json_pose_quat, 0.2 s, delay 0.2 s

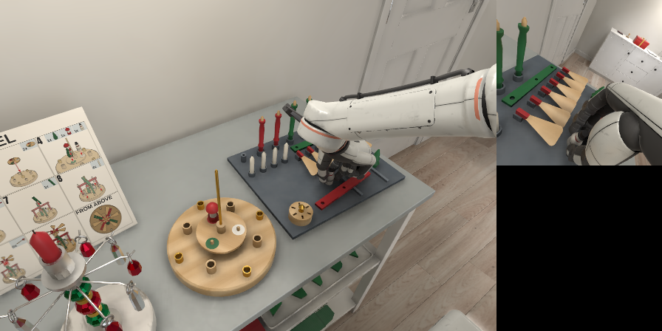R 574 -103 45, 14 0 -99, 1 -100 0, 16, tips 22 47 176, 34 84 178, 9 84 178, -14 58 84, -31 58 76. Base. Camera 188 417 644, 61 -40 -68, -55 -84 1
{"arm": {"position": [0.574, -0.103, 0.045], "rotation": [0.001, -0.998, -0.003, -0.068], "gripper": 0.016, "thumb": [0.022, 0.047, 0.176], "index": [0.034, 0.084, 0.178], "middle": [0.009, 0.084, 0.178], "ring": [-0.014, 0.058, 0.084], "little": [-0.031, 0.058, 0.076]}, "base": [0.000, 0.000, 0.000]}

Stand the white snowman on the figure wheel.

{"arm": {"position": [0.573, -0.079, 0.098], "rotation": [0.002, -0.997, -0.024, -0.067], "gripper": 0.001, "thumb": [0.022, 0.053, 0.174], "index": [0.033, 0.080, 0.177], "middle": [0.009, 0.080, 0.177], "ring": [-0.014, 0.060, 0.080], "little": [-0.031, 0.059, 0.073]}}
